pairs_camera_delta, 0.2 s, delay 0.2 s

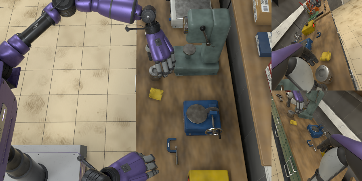R -27 385 1480, 4 47 88, 82 -52 24, 168, tips 26 -19 216, 37 183 218, 7 183 219, -22 184 213, -49 181 180. L 122 -148 1913, 4 47 88, -42 -80 44, 106, tips 26 -16 218, 36 -148 220, 7 -148 219, -22 -149 213, -48 -153 191. Camera 1728, -4 -47 -88

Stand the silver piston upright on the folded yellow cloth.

R: position x=+0 y=+0 z=+0 thumb thumb_x=+0 thumb_y=+0 thumb_z=+0 index index_x=+0 index_y=+0 index_z=+0 middle middle_x=+0 middle_y=+0 middle_z=+0 ring ring_x=+0 ring_y=+0 ring_z=+0 little little_x=+0 little_y=+0 little_z=+0 | L: position x=-4 y=+30 z=+37 rotation rx=-0.1 ry=+0.2 rz=+0.0 grip=-1 thumb thumb_x=+0 thumb_y=+0 thumb_z=+0 index index_x=+0 index_y=+0 index_z=+0 middle middle_x=+0 middle_y=+0 middle_z=+0 ring ring_x=+0 ring_y=+0 ring_z=+0 little little_x=+0 little_y=+0 little_z=+0
